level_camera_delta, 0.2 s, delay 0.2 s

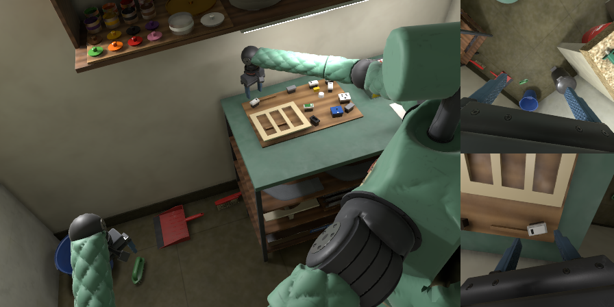R -28 1156 1354, -1 100 0, -78 -1 -63, 62. L -458 983 439, 0 100 0, -65 0 -76, 110. Base. Camera 2076, -9 76 64, 99 12 0

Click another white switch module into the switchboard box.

R501505500500500500500 L501499500 B500500500
